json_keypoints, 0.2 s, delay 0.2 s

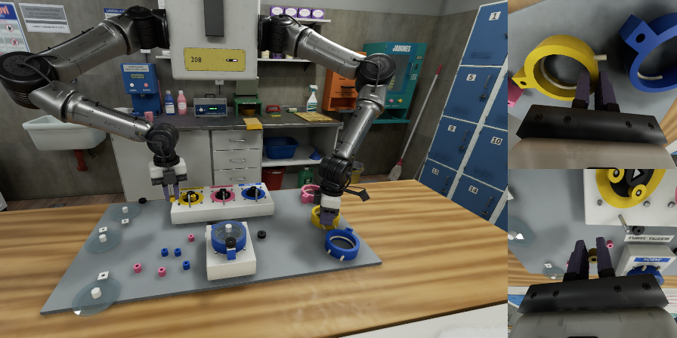R 356 -158 133, 0 0 -100, -21 98 0, 15. L 439 314 47, 0 0 -100, 90 -43 0, 12. Base. Camera 1000 -37 504, -89 18 -42, 19 98 2
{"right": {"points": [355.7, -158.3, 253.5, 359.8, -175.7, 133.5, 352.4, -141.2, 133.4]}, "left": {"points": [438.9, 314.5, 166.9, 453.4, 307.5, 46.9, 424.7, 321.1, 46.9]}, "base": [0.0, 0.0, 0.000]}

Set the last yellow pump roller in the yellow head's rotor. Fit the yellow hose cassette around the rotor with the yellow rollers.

{"right": {"points": [284.0, -119.8, 270.7, 283.7, -129.7, 150.7, 285.6, -109.8, 150.7]}, "left": {"points": [438.9, 314.6, 166.9, 448.0, 310.2, 46.9, 429.9, 318.7, 46.9]}, "base": [0.0, 0.1, 0.000]}
